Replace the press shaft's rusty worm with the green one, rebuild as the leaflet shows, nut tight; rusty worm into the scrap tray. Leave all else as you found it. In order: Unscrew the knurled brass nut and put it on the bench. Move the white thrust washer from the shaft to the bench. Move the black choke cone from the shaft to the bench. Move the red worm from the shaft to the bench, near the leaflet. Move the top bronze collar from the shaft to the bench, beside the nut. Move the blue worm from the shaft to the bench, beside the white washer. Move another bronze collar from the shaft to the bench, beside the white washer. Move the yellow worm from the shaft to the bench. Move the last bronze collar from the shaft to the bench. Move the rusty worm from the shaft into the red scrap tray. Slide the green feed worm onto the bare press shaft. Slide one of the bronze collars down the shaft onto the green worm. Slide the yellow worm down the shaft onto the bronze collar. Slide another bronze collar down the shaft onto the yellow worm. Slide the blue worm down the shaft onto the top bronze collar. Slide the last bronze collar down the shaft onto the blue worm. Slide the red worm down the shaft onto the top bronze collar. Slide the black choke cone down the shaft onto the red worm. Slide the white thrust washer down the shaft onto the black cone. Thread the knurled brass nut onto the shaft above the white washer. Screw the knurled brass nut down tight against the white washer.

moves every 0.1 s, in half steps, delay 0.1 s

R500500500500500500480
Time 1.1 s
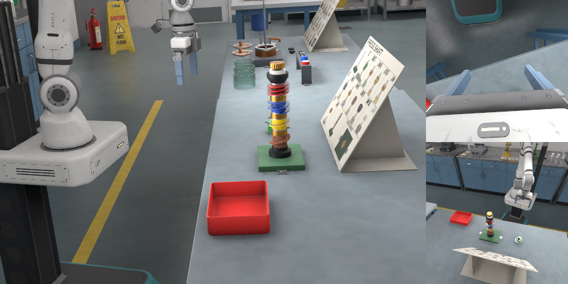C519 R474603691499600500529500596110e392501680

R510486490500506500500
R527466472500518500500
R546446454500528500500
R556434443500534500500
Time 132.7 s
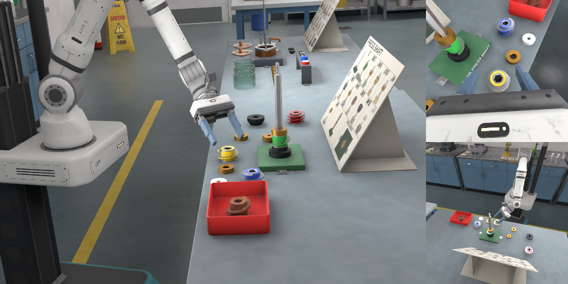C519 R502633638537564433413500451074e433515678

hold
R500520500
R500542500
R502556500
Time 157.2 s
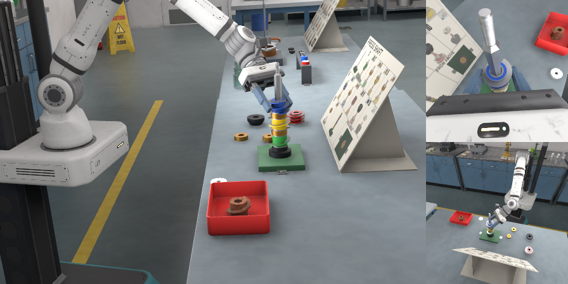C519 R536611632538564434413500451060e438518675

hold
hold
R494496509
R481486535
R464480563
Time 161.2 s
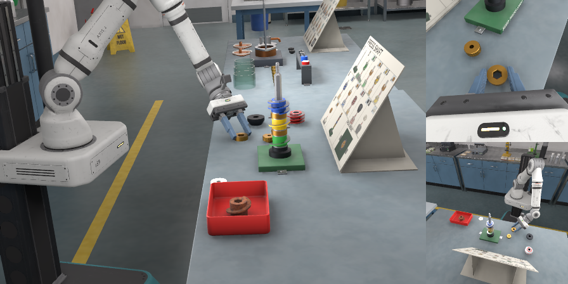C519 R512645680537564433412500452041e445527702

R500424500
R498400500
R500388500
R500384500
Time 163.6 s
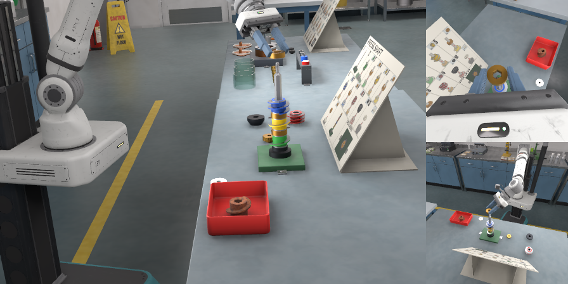C519 R536575632538565433413500451041e425510676

R500502500
R498516500
R498534500
R498548500
R500558502
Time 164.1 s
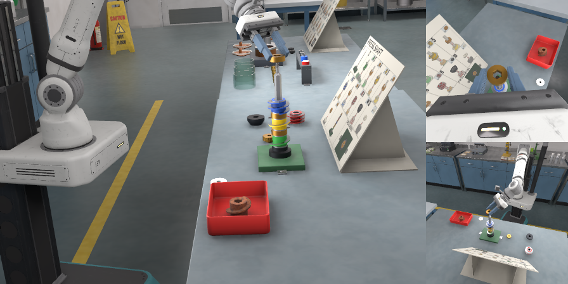C519 R536577632538565434413500451041e425511676

R500568502
R498572500
R498568500
R498560500
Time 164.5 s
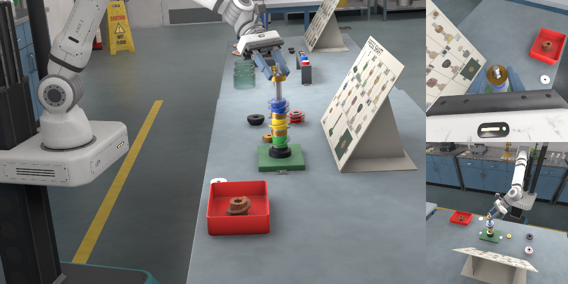C519 R536592632538564433413500451041e430513675

R500548500
R500534500
R500516500
R498506500
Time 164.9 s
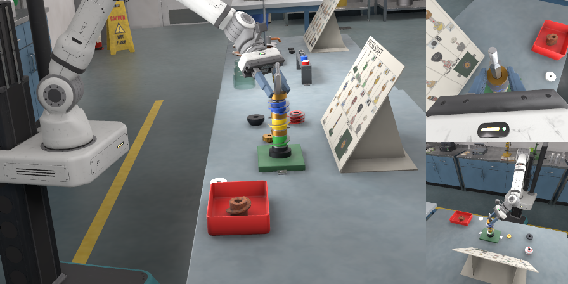C519 R536602632537564433413500451041e434516675

hold
hold
R500502500500500502533
hold
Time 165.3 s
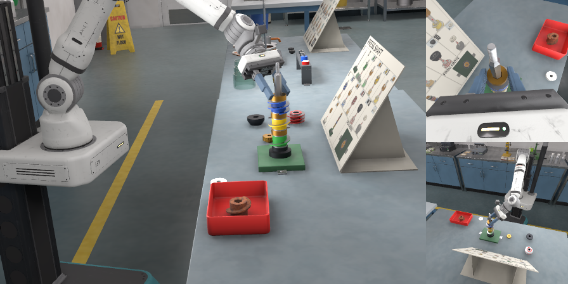C519 R536603632538564433413500451041e435516675

hold
hold
hold
hold
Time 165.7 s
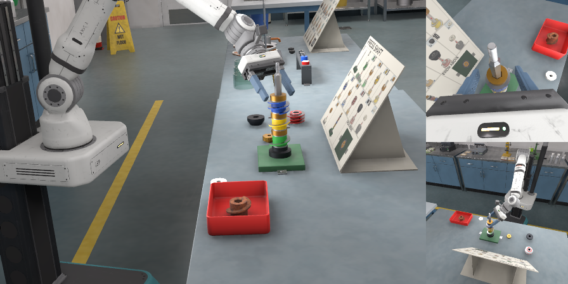C519 R536603632537565433413500451074e435516675

R497496505
R485488526
R474480552
R472480579
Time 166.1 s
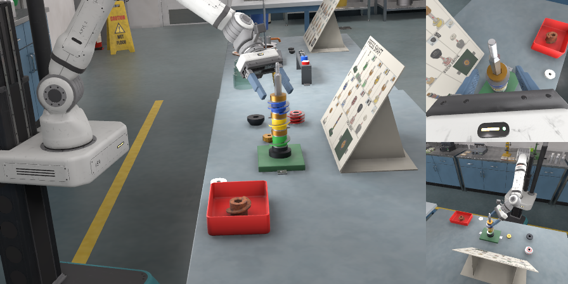C519 R535603634537565433413500451074e433515676

R479488596
R501510602500502500500
R525530599
R540544596
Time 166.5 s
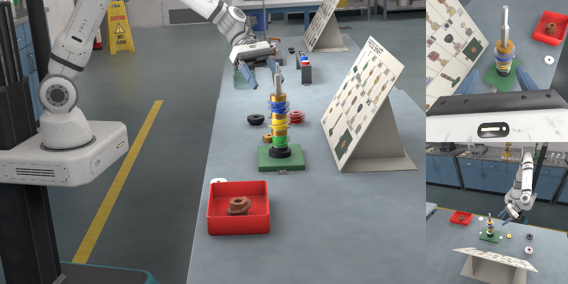C519 R531600652537564433413500451074e430513683

R542546595
R540542596
R542542595
R542544595
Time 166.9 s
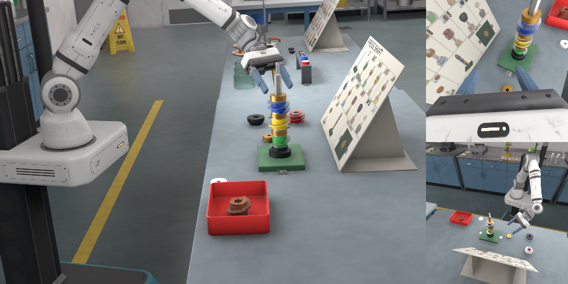C519 R540610675537564433412500452074e441521692

R542544595
R542544595
R542544593
R542546593
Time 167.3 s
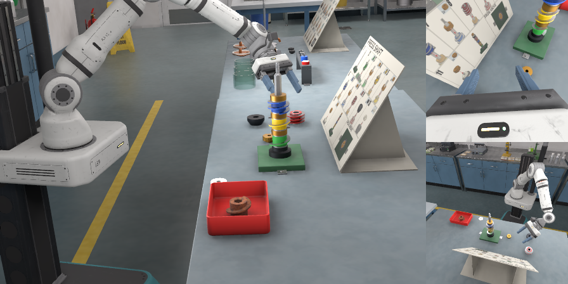C519 R549620694536564433412499452074e451533703

R539546590
R530556567
R519558541
R508540517
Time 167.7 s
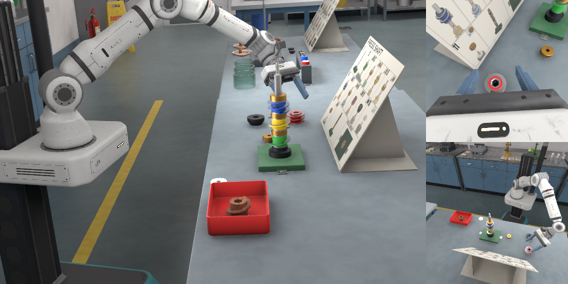C519 R556631710536564433412499452074e459547713

hold
R500500500
hold
R500504498
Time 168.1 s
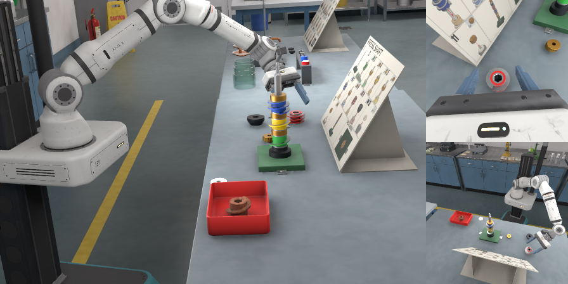C519 R556634712537564433412500452074e461551715

R500520498
R500540500
R500556500
R500552500
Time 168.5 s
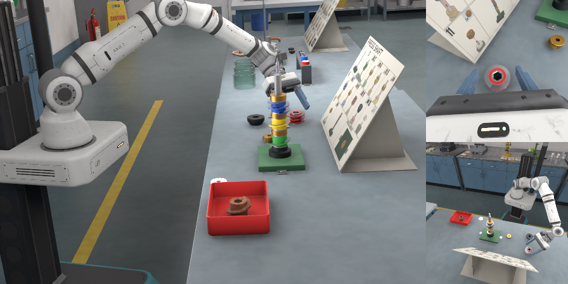C519 R556640712537564433412500452074e462553716

R498532500
hold
R500500500
hold
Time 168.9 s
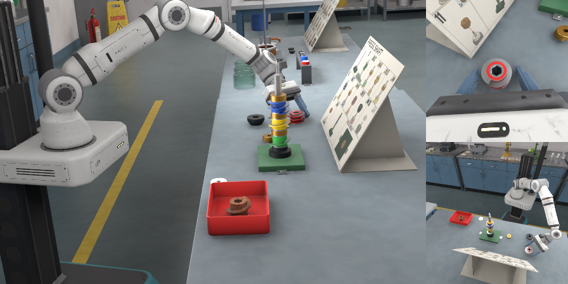C519 R556645712537564433412500452074e464557716

hold
hold
R498498500500500500469
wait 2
R500500500
hold
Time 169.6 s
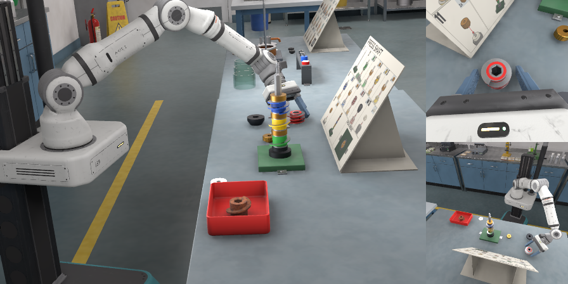C519 R556645712537564433412500452074e464557716

hold
hold
hold
hold
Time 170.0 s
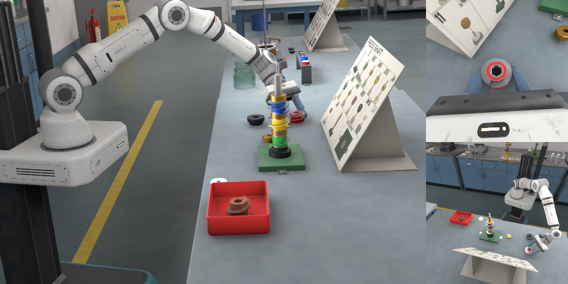C519 R556645712537564433412500452055e464557716

hold
R500484500
R500458500
R500424500
R498400500
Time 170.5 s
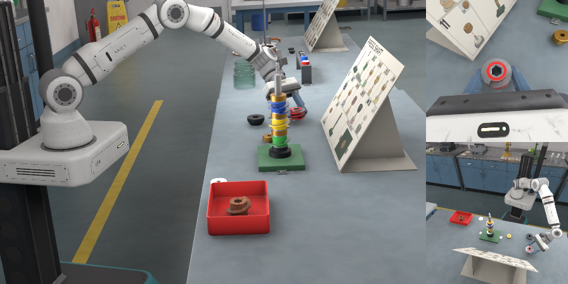C519 R556640712537565433413500452055e463555716

R498388500
R500386500
R500386500
R499388496
